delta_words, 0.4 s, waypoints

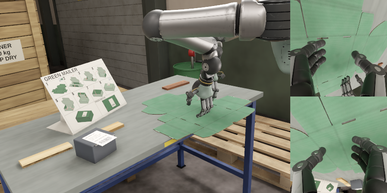R 277 483 1335, -26 95 -15, 42 -2 -91, 61, tips 0 -40 145, 23 39 147, 0 39 147, -23 38 147. L 193 464 1129, -23 91 34, -59 -41 69, 61, tips 0 40 145, 23 -38 147, 0 -38 147, -23 -39 147. Base. Camera 541, -3 33 94, 100 8 0

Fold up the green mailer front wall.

R left 22 down 21 near 29 tipnear 7 cw 3 tipleft 1t500500500i500500500m500500500r500500500 L right 83 down 1 near 39 tipaway 1 close 1t500500500i500500500m500501500r500500499 B500500500
